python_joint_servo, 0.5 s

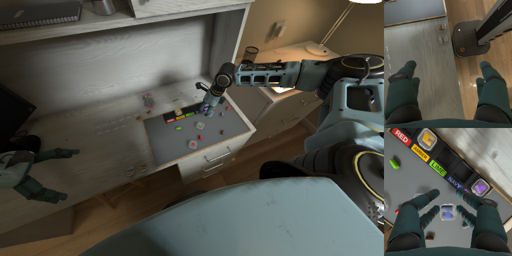R joints 96 63 -113 106 87 -57 91, 496 -251 66, 21 19 -96, 67 -75 0, 28, tips 19 -23 131, 19 22 131, -19 23 131, -19 -23 131. L joints 121 95 -120 124 -68 84 -161, 345 294 164, -7 -42 -91, -99 17 -1, 112, tips 19 66 131, 19 -66 131, -19 -66 131, -19 66 131. Torso joints 625. Base. Head -22 57. Camera 117 -26 562, 50 -20 -84, -37 -93 0
right.servo_j([1.679, 1.104, -1.965, 1.857, 1.526, -0.989, 1.593])
right.gripper.move(0.028)
right.move_thumb(0.019, -0.023, 0.131)
right.move_index(0.019, 0.022, 0.131)
right.move_middle(-0.019, 0.023, 0.131)
right.move_ring(-0.019, -0.023, 0.131)
left.servo_j([2.114, 1.650, -2.091, 2.156, -1.183, 1.458, -2.812])
left.gripper.move(0.112)
left.move_thumb(0.019, 0.066, 0.131)
left.move_index(0.019, -0.066, 0.131)
left.move_middle(-0.019, -0.066, 0.131)
left.move_ring(-0.019, 0.066, 0.131)
torso.move(0.625)
base.move(0.000, 0.000, 0.000)
head.move(-0.383, 0.996)

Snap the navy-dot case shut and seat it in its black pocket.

right.servo_j([1.622, 0.895, -1.884, 1.523, 1.838, -1.201, 0.407])
right.gripper.move(0.029)
right.move_index(0.019, 0.023, 0.131)
right.move_middle(-0.019, 0.015, 0.129)
right.move_ring(-0.019, -0.015, 0.129)
left.servo_j([2.115, 1.651, -2.089, 2.156, -1.182, 1.460, -2.811])
torso.move(0.624)
